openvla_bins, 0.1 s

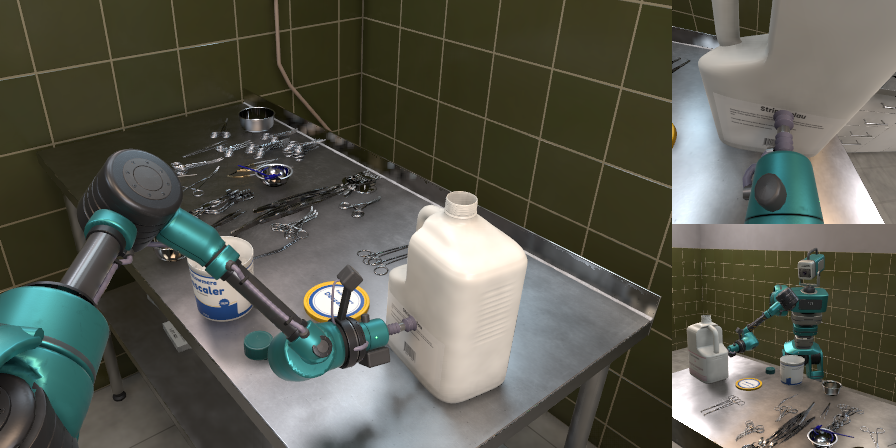R 112 144 897, 88 -14 46, 47 -1 -88, 0. Camera 672, 0 -86 -50

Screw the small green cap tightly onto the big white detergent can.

123 129 125 128 128 128 0
